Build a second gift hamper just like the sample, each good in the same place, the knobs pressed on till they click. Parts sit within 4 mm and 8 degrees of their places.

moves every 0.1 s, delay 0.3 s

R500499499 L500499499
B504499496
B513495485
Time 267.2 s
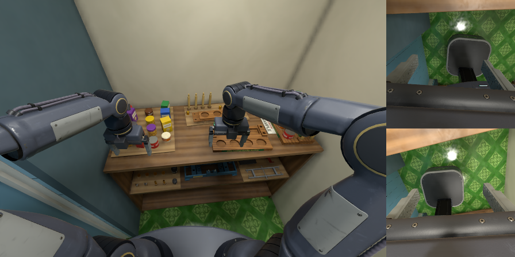C546 R533624349500600500600500500110e564537282 L445624338500600500600500499110e424538267 E501546

B526490470
B539485457
B549481446
B555478439
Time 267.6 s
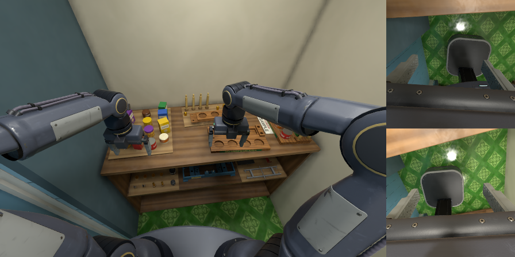C546 R533624349500600500600500500110e563538283 L445624338500600500600500499110e424538267 E501546

B559476433
B557476434
B554478438
B549481445
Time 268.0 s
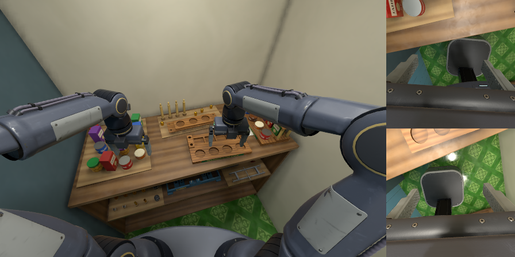C546 R533624349500600500600500500110e562538281 L445624338500600500600500499110e423538263 E501546

B539485456
B526490471
B513495484
hold
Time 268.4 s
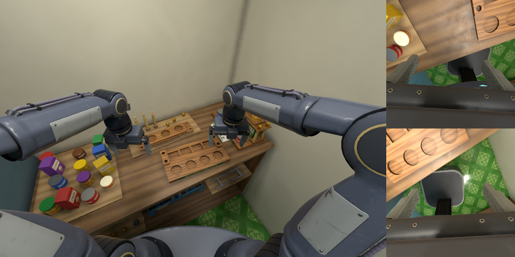C547 R533624348500600500600500500110e562537280 L445624337500600500600500499110e422538263 E501546

hold
hold
L501501502
hold
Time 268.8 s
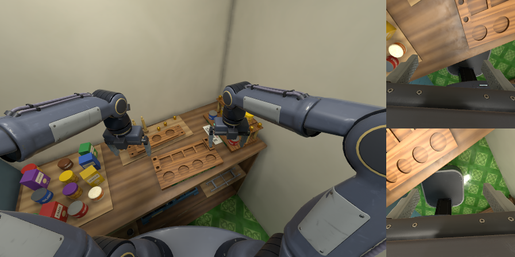C546 R533624348500600500600500500110e564537281 L445624337500600500600500499110e424538267 E501546

hold
hold
R507500494 L492503502500499500460
R515501488 L482506507500498500460
